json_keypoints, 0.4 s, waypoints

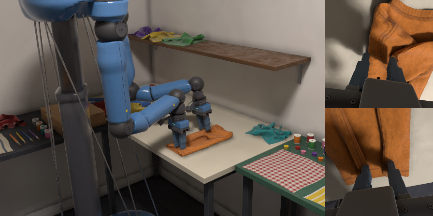R 325 -13 29, 3 -5 -100, 52 -85 6, 32. L 469 153 37, 17 -2 -98, 51 -85 10, 34. Base. Camera 161 -1523 766, 6 94 -34, 100 -8 -5
{"right": {"points": [321.7, -6.9, 149.1, 311.4, 8.8, 27.9, 338.2, -35.2, 30.8]}, "left": {"points": [448.0, 155.0, 155.5, 482.5, 130.2, 40.1, 454.9, 176.0, 34.6]}, "base": [0.0, 0.0, 0.000]}

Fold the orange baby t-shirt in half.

{"right": {"points": [324.5, -14.8, 160.6, 309.9, 9.9, 41.2, 336.6, -34.2, 40.0]}, "left": {"points": [442.7, 157.4, 165.7, 474.3, 137.8, 48.5, 446.6, 183.7, 45.7]}, "base": [0.0, 0.1, 0.000]}
